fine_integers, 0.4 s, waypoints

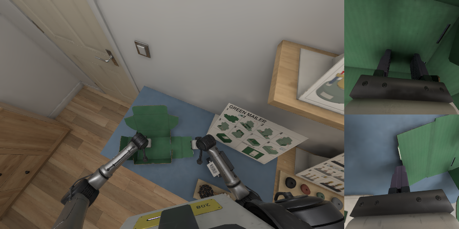R 267 -176 40, 4 22 -97, 16 96 23, 0. L 346 150 15, 0 0 -100, 17 99 0, 45. Base. Head -12 69. Camera 215 -11 852, 36 -7 -93, -20 -98 0
26735,-17618,3955,2594,30863,3513,0,34610,15013,1477,2666,31265,3,4533,0,0,0,-2009,12002

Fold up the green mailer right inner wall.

26603,-17582,2237,2586,30712,4659,0,34106,15026,274,2647,31309,48,4565,-18,-19,-2,-2018,11999
